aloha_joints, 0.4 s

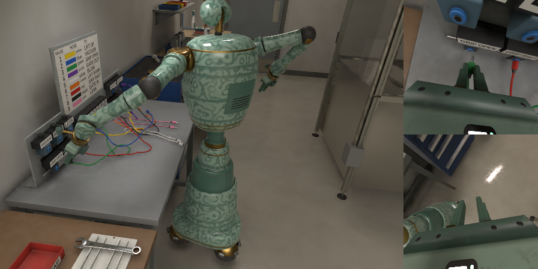R joints 64 145 -120 138 86 -14 -14, 106 -482 153, 49 0 -87, 1 -100 0, 26. L joints 99 130 -126 72 122 -34 -18, 37 798 92, 37 36 -86, 70 -72 0, 14. Torso joints 421. Base. Camera -1145 1042 827, 68 -56 -47, -61 -79 5
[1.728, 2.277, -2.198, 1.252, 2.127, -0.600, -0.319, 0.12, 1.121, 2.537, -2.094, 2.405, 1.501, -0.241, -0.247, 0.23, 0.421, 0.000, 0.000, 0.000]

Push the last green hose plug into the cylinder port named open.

[1.864, 2.247, -2.311, 1.154, 2.118, -0.578, -0.373, 0.00, 1.121, 2.537, -2.095, 2.404, 1.502, -0.240, -0.249, 0.23, 0.421, 0.000, 0.000, 0.000]
